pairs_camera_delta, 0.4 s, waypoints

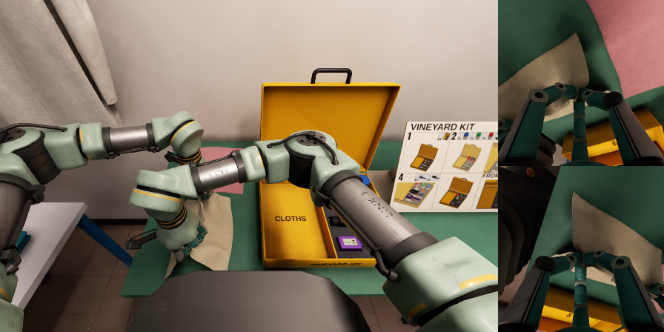R -156 207 531, 0 69 73, 2 -73 69, 3, tips 0 -5 144, 8 8 143, -11 6 142. L -153 87 646, 0 70 71, 2 -71 70, 4, tips 0 1 144, 11 -9 144, -11 -10 144. Base. Head 0 46. Camera 617, 0 -69 -72

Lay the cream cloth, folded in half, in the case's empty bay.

R: position x=+47 y=-52 z=-23 rotation rx=-0.1 ry=-0.6 rz=-0.8 grip=+4 thumb thumb_x=+0 thumb_y=+18 thumb_z=-12 index index_x=-21 index_y=-15 index_z=-15 middle middle_x=+16 middle_y=-9 middle_z=-11 | L: position x=+43 y=-53 z=-23 rotation rx=-0.1 ry=-0.4 rz=-0.6 grip=+8 thumb thumb_x=+0 thumb_y=-18 thumb_z=-12 index index_x=-21 index_y=+15 index_z=-16 middle middle_x=+21 middle_y=+15 middle_z=-16 | base forward=+0 left=+0 turn_left=+0.0 | head pan=+0.1 tilt=-0.1
